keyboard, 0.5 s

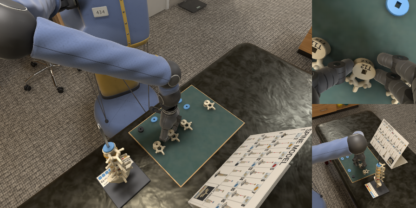R 37 844 487, 1 100 2, 43 -3 90, 34, tips 0 -28 177, 15 31 178, -15 26 180. Base. Camera 1551, -2 79 61, 100 3 0

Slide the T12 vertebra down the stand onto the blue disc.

> r30 x16 thumb 0 -4 2
